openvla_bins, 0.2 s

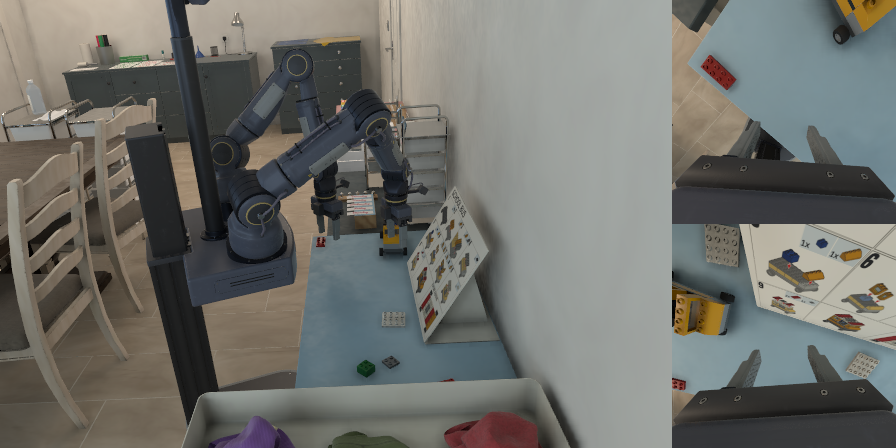R 185 44 1646, 7 90 43, 37 38 -85, 66. L -23 28 1770, 7 90 42, 64 29 -72, 66. Base. Camera 883, -7 -90 -42

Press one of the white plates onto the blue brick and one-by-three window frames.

127 146 95 126 106 115 154 134 135 116 128 136 132 154 128 128 128
